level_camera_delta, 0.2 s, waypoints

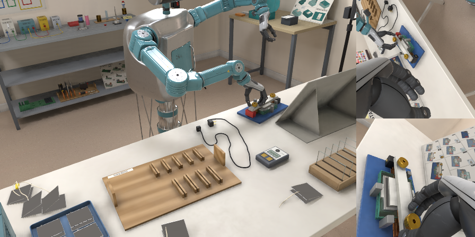R 327 715 1351, 1 100 1, 100 -1 3, 35, tips 16 21 125, 24 71 125, 6 72 125. L 499 514 1741, 67 73 -7, 48 -36 80, 22, tips 15 -28 124, 24 -65 125, 7 -66 125. Base. Camera 785, -3 50 87, 100 6 0

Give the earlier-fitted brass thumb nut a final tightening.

R498495497500501501501t500499499i500501500m500500499 L500500500500500500499t500500500i500501500m500501500
